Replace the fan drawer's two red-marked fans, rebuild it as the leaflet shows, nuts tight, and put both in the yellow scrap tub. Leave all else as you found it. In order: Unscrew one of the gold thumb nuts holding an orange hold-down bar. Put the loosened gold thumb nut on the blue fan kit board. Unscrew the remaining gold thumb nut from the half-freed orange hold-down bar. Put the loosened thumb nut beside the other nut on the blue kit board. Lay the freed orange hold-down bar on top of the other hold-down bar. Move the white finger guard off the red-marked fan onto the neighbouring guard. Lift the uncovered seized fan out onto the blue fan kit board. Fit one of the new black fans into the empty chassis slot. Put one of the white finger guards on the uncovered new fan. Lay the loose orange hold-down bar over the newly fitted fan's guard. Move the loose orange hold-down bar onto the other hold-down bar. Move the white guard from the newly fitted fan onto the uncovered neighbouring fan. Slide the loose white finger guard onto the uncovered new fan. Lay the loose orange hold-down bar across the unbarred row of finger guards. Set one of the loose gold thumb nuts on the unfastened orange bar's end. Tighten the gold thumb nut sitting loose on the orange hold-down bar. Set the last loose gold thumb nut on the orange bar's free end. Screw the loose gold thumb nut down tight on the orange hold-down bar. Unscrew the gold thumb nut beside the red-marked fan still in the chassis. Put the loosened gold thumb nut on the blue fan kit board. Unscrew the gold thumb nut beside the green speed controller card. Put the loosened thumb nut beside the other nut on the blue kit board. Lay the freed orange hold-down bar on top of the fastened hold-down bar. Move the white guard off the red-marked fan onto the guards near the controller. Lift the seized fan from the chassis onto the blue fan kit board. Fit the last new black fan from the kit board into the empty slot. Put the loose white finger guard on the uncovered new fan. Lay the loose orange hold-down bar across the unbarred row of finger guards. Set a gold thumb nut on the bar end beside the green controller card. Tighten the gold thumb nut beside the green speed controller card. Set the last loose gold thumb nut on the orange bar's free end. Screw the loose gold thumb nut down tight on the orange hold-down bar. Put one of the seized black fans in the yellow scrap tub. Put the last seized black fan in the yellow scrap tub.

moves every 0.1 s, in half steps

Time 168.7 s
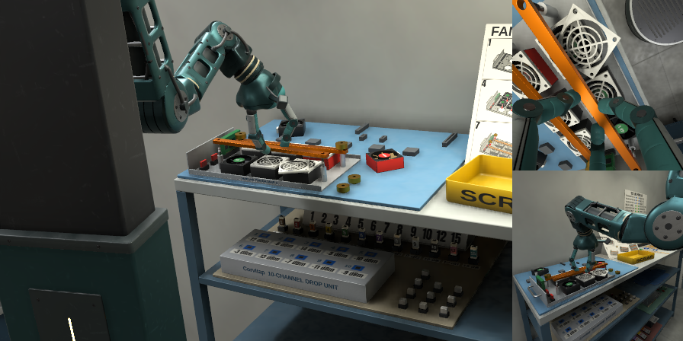C521 R494625611504599510400504504032t500468654i508505653m472516654e451581546

hold
R500498500
hold
R498500501499500498500
R498502501495498496500
R498504501
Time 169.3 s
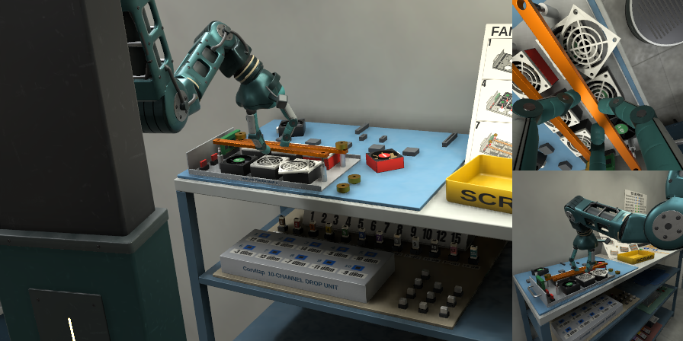C521 R494625611505599509400505504032t500468654i508505653m472516654e451581546

R500504500499500498500
R500506500
R500508500
R500506500
R499504498
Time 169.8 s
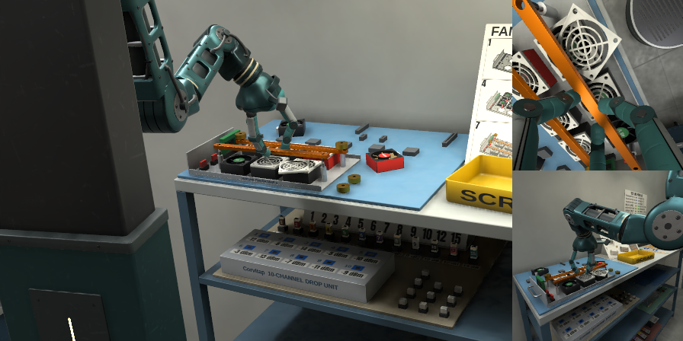C521 R494627611506599508400506504032t500468654i508505653m472516654e451581546

hold
R500502500
hold
hold
R499492498502500503500
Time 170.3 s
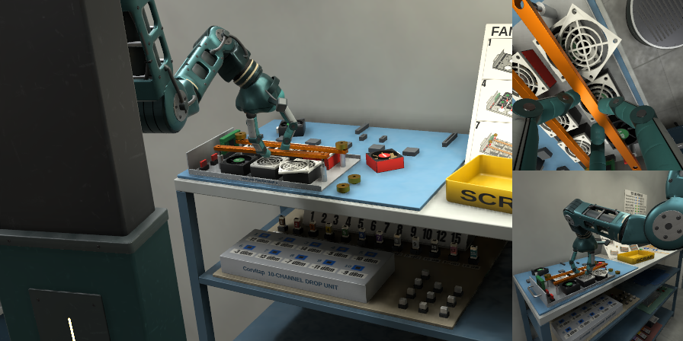C521 R494627611506599508400506504032t500468654i508505653m472516654e450581546

R499486498504502505500
R499488498
hold
R500498500
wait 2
R500500500499500498500
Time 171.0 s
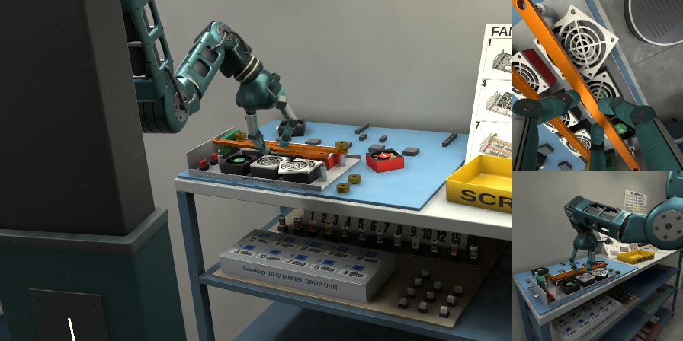C521 R494625611504599509400504505032t500468654i508505653m472516654e451581546

R500500500499500496500
R500502500
R500506500
R500508500
R500508500
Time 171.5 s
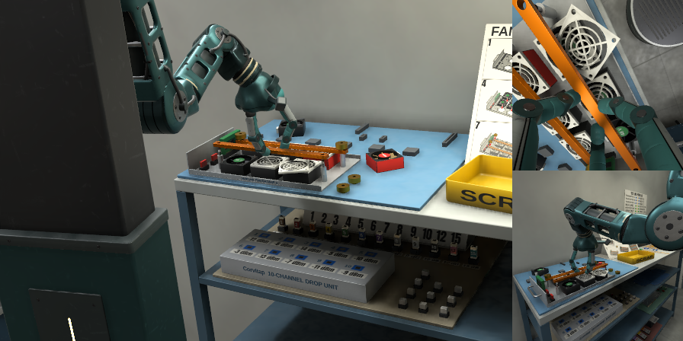C521 R494626611506599509400506505032t500468654i508505653m472516654e450581546

R500506500
R500504500
R500502500
hold
hold
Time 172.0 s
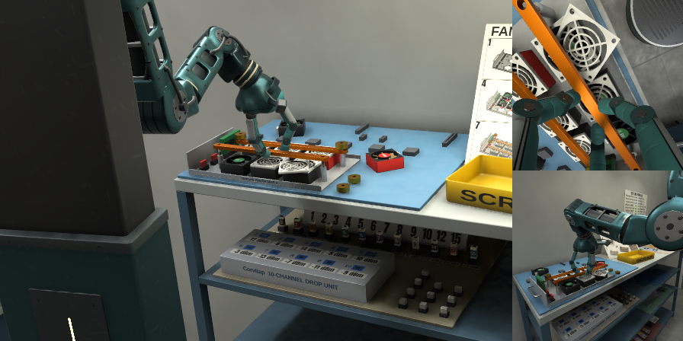C521 R494627611506599509400506505032t500468654i508505653m472516654e450581545

R500510500
R500518500
R500516500
hold
hold
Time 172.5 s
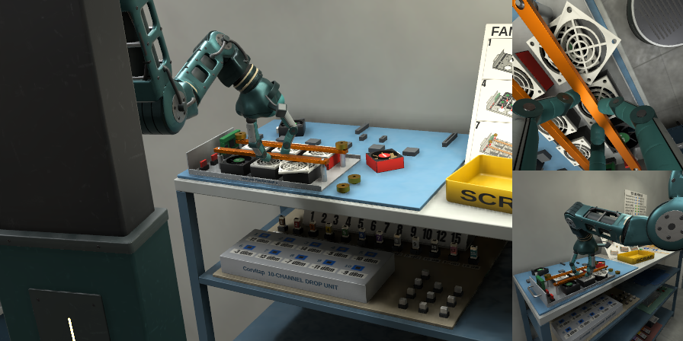C521 R494629611506599509400506505032t500468654i508505652m472516654e450581545

R501504502
Rt500501497i493496495m501499498
R500504503t500501496i490494493m502499497
R498504501t500502495i487492490m503499496
R497502500t500503497i483490488
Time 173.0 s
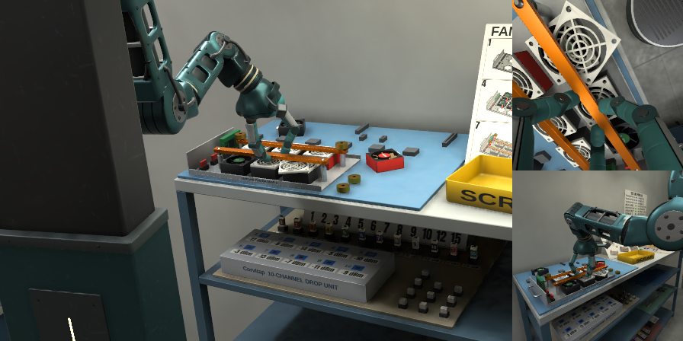C521 R494630611506599509400506505033t500468650i508505651m472516651e450581545

R499502498t500504499i481489486m504498498
R500500497t500506502i482489488m505497501
R503500498
hold
R504500502
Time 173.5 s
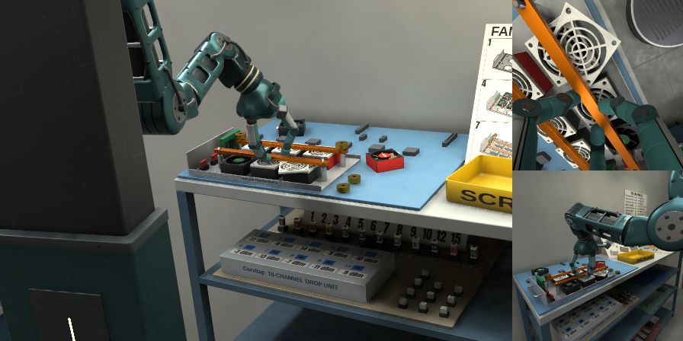C521 R494630611506599509400506505032t500469653i508505651m472516653e450582545

R502500503
R501498504
R500498503
R500500500
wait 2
Rt500481499i510506499m487507500
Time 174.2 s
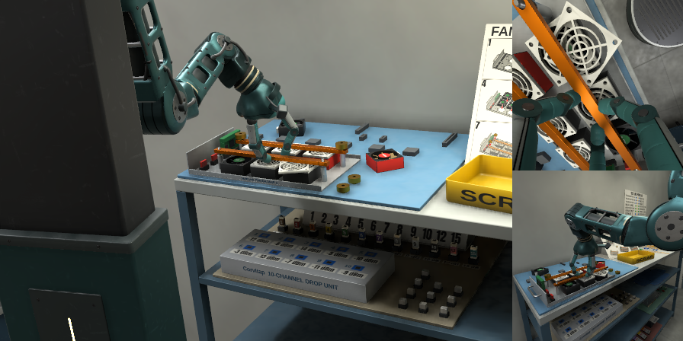C521 R494630611506599509400506505032t500469653i508505651m472516653e450581545

Rt500478498m485509499
R500498500t500479498
Rt500493499i510506501m493504499
Rt500505501i504502502m502499500
Rt500509501i501501501m505497500
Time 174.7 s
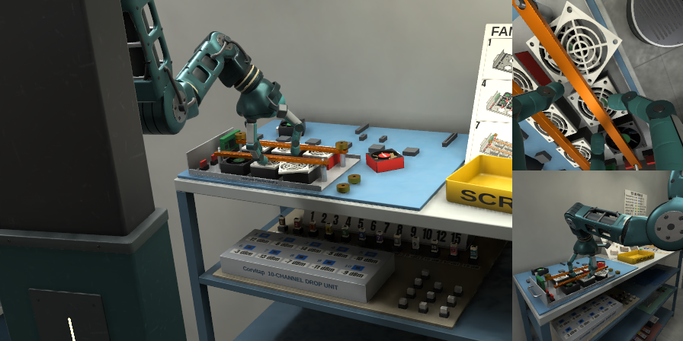C521 R494630611506599509400506505066t500447651i520511651m458524652e450581545

Rt500508501i498499502
Rt500505500i498499501
hold
hold
hold
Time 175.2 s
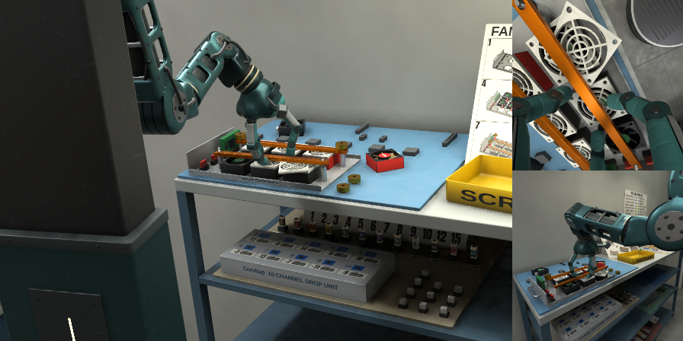C521 R494630611506599509400506505055t500457652i519511653m463522652e450581545

R498502501495500504500
R498502501489500505500
R500502503486500508500
R501502504487500509500
hold
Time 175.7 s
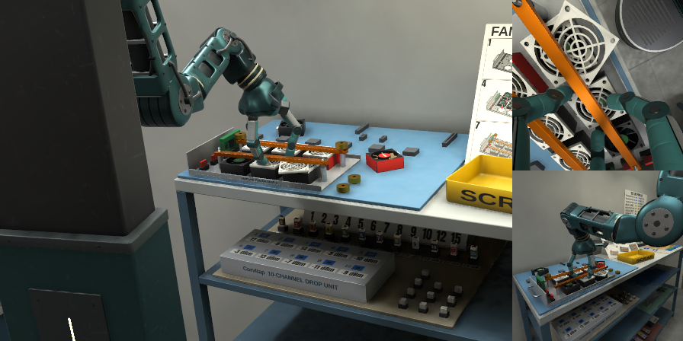C521 R494630611500600500400500505055t500457652i518511653m463521652e452580550

hold
hold
hold
hold
R500500500t500512500i488493498m510494500
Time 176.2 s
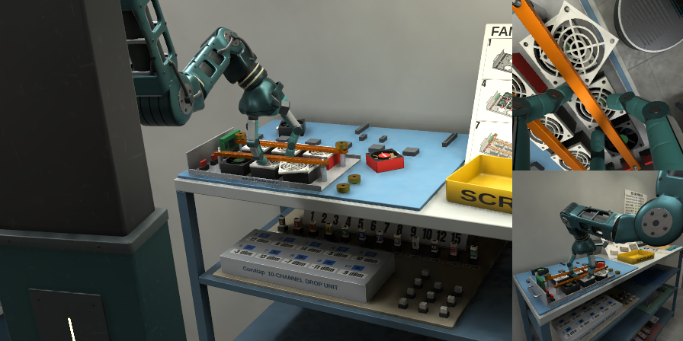C521 R494630611500600500400500505054t500457652i518511653m463521652e453580551

hold
Ri487493497
hold
Rt500503500i489494496m504498500
Rt500505500i485491494m506496500
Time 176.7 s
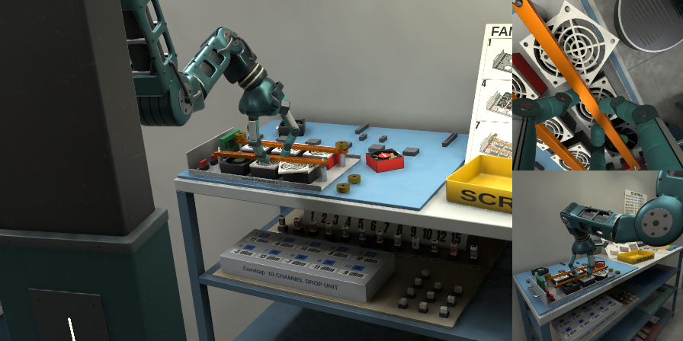C521 R494630611500600500400500505035t500467653i509505652m471517653e453580551

Rt500506499i484491492m508495499
Rt500508498i482490489m510494498
Rt500508497i480489486m511494497
Rt500509496m512493495
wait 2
R500494500
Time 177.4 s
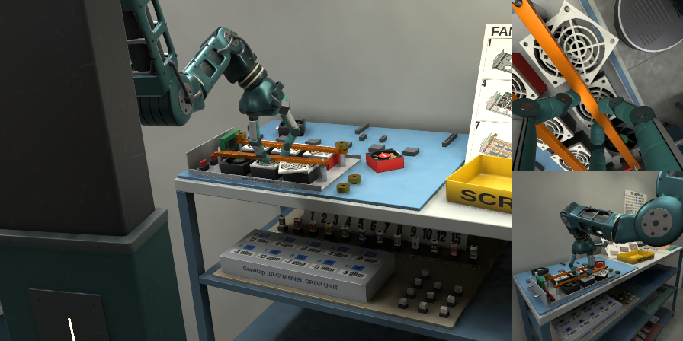C521 R494630611500600500400500505032t500469652i508505653m472516653e453580551

R500488500
R500480500
R498476501
R498472501
R500470500
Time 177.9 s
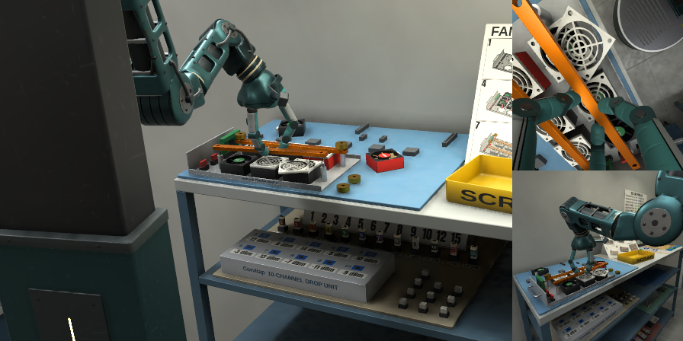C521 R493625611500600500400500505032t500469652i508505653m473516653e453580551

R501480502
R501492502
hold
hold
R507486510
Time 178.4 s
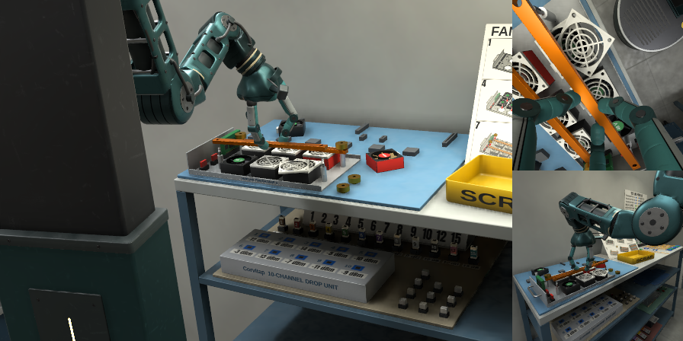C521 R494623611500600500400500505032t500469652i508505653m473516653e453579552

R515474524
R528478546503500500500
R539492565
R544500572503502500500
R539506565504502499500
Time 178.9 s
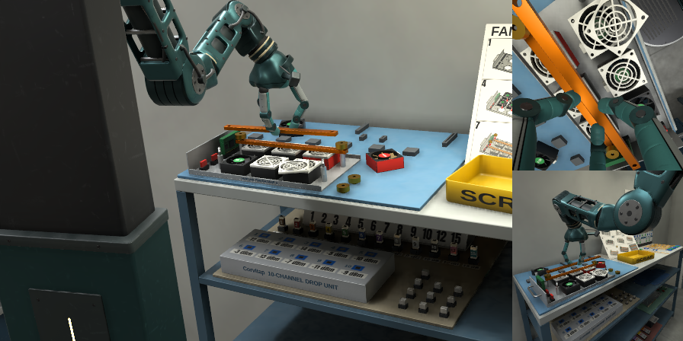C521 R501619624499600501400499505032t500469652i508505653m473516653e459574564

R525518541
R510526517
R501526502
R500520500
hold
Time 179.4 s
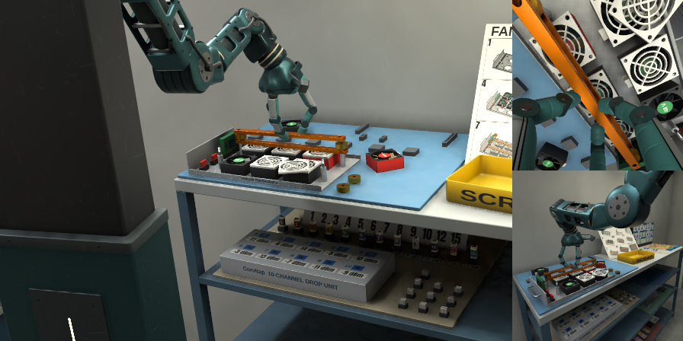C521 R505624630500600503400500505032t500469652i508505653m473516653e461571568

R500504500
hold
hold
Rt500489500i510506500m490506500
Rt500476499m484509500
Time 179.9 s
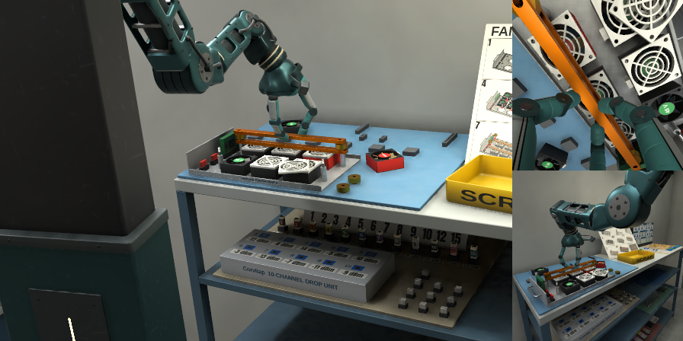C521 R505625630500600503400500505033t500467652i509505653m472516652e461571568

Rt500474499i510506499m483510500
Rt500483499i510506498m484509499
Rt500500501i512507500m495503500
Rt500507501i515508501m501499500
Rt500508501i517510502
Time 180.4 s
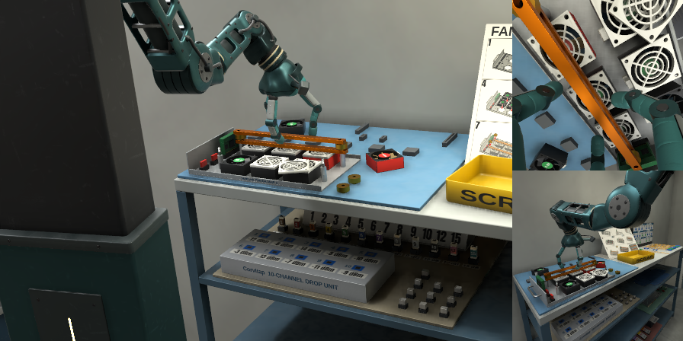C521 R505625630500600503400500505073t500445652i524514652m454526652e461571568

Ri516509500m503498500
Ri511506500
hold
hold
hold
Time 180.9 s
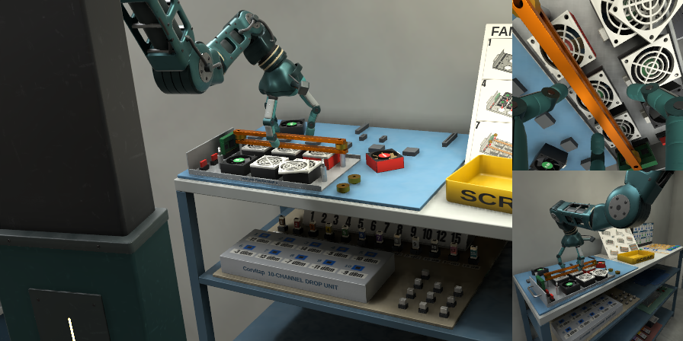C521 R505625630500600503400500505080t500452652i541524653m458524652e461571568

R500478500t500502500i497499500m502499500
R498458497500498500500t500507499i491495499m509495499
R487456485505484506500t500502500i497498500m503498500
R472470468508468514500t500499500i502501500m499500500
R457486447514450519500
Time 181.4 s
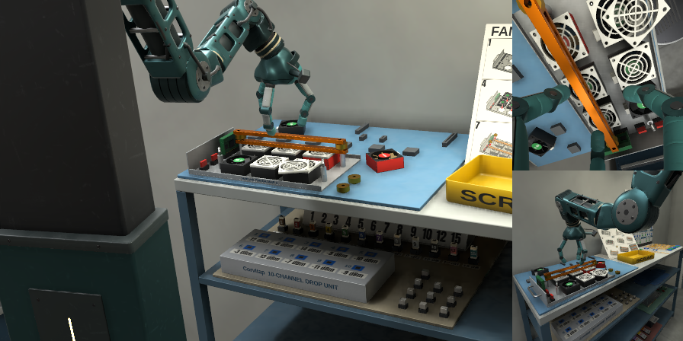C521 R502618627495600505400495494072t500455652i537522652m462522652e460574563

R449498436521442522500
R452516441521448519500
R464530457517460513500
R481540477510476507500
R493540493
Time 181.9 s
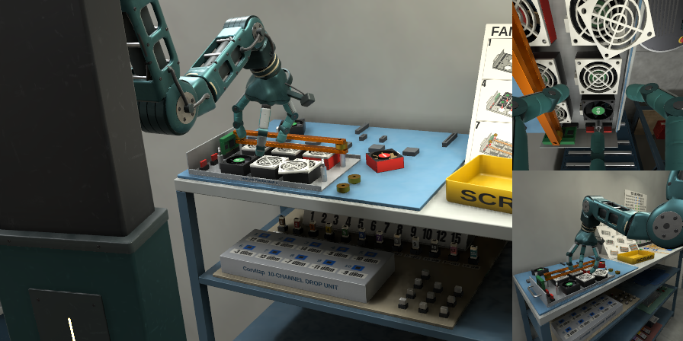C521 R491623614477596515412486454077t500453652i541523652m460523652e454581544

R497528500501498502500
hold
hold
hold
hold
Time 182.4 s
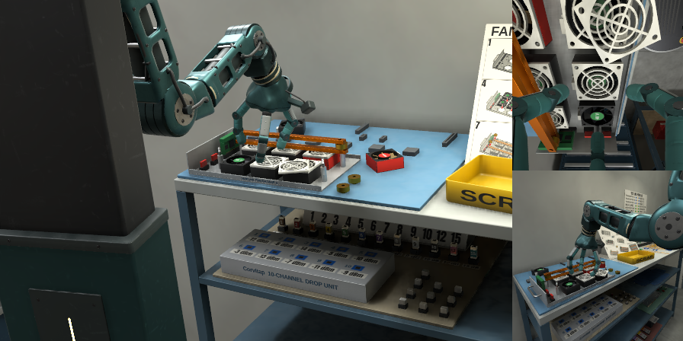C521 R491626614477596515413486453077t500453652i541523652m460523652e454582543

R503510500
R503522500
R500526500
R499524498
R499514498
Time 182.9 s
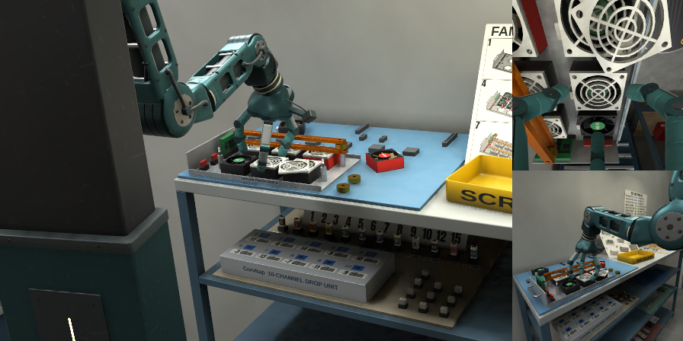C521 R491630614477596515413486453077t500453652i541523652m459523652e453582542

hold
R500500500
hold
Rt500504500i495497500
hold
Rt500504500
Ri495497500
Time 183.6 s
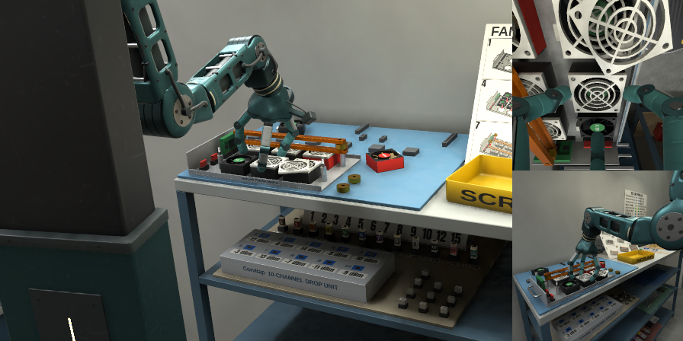C521 R491631614477596515413486453073t500456652i537521653m459523652e453582542

Rt500502500
Rt500503500
Rt500505500
Rt500506500
hold
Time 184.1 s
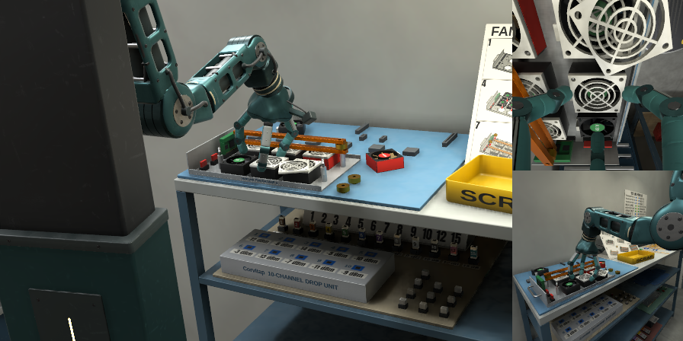C521 R491631614477596515413486453071t500458653i536521653m459523652e453582542

Rt500506499
hold
hold
R500484500
R497468502
R490462507
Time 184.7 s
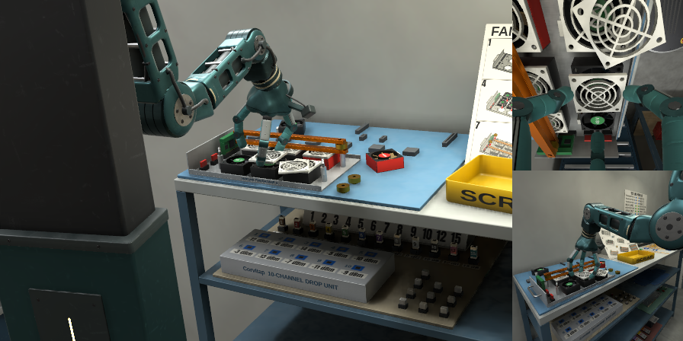C521 R490627614477596515413486453071t500459653i537521653m459523652e453582542

R481468514
R461476525
R445486537
R437500543
R441514538
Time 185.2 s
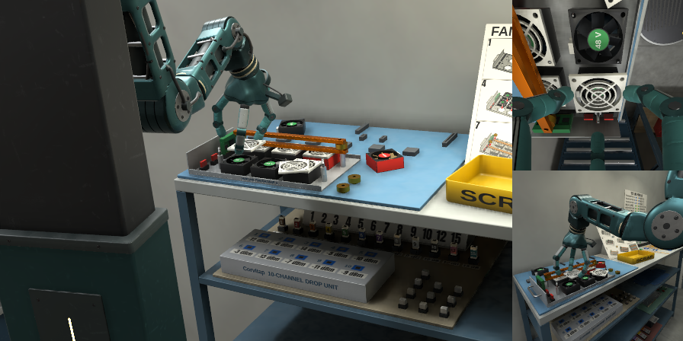C521 R478623622477596515413486453071t500459653i537521653m459523652e452581546

R461528525
R481534511
R495524504
R500510500
hold
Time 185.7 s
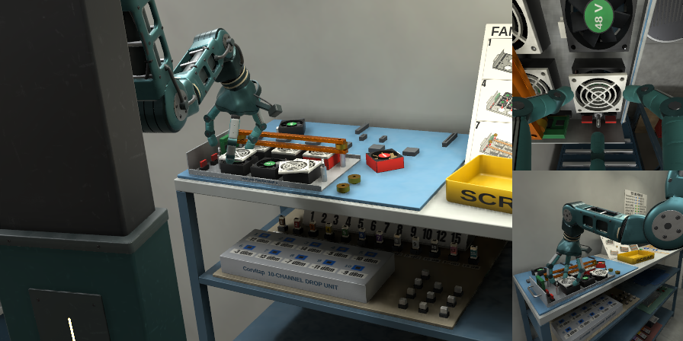C521 R475629625477596515413486453071t500459653i537521653m459523652e450581546

hold
R502500499500502503500
R504502499499502506500
R503504500498502504500
R502506499
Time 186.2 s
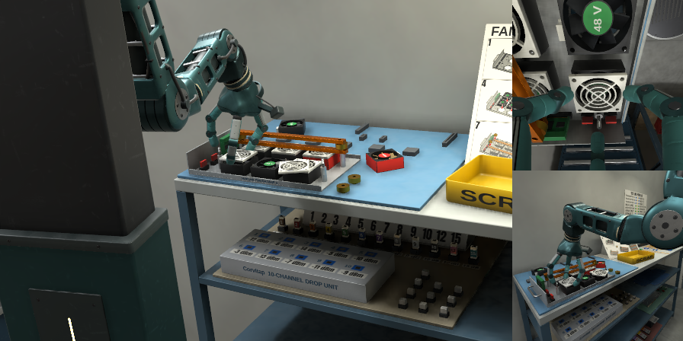C521 R475629625475596515413484454071t500459653i537521653m459523652e451581547

R500508500
R500510500
hold
hold
hold
Rt500492500i505503500
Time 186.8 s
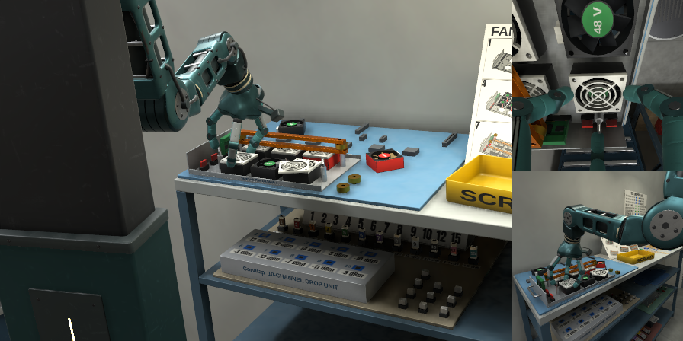C521 R475631625475596514412484455071t500459653i537522653m459523652e451581547

Rt500491500i506503500
Rt500490500i506504500
Ri503502500
Rt500499500i500500499
Rt500502500
Rt500503500
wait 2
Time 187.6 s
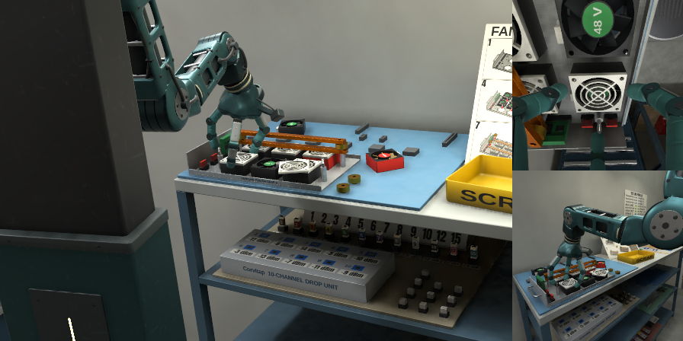C521 R475631625475596514412484455079t500451653i542524652m459523652e451581547

hold
R504476495499502498500t500502500i498499500m502499500
R513456488496508495500t500506499i493496499m507496499
R537458469490520483500t500502500i497498500m502499500
R560476450485530469500i501500500m498501500
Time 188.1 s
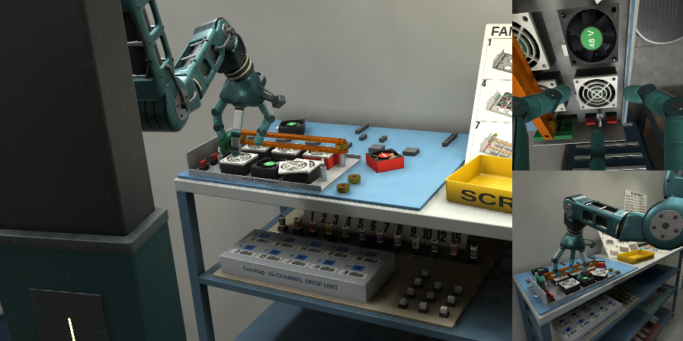C521 R481624620484598512407490464071t500455652i538522652m463521652e451581547

R574490435483538463500t500498500
R580498430485542459500
R582502426487546455500
R579502431490544455500
R564506444493534463500
